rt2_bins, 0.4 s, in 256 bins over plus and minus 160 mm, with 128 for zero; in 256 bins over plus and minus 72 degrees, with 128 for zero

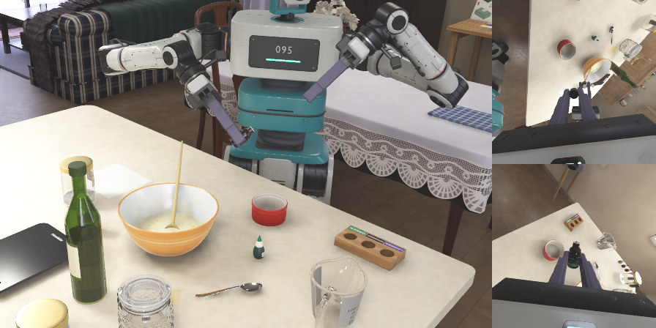R 549 -70 206, 39 66 -64, 88 -5 48, 27. L 471 87 301, 24 -67 -70, 93 -4 36, 21. Base. Camera 1796 82 749, -89 -10 -44, -13 99 4

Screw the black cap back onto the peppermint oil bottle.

0 97 176 130 137 142 137 255 137 103 101 128 128 128 255 128 128 128
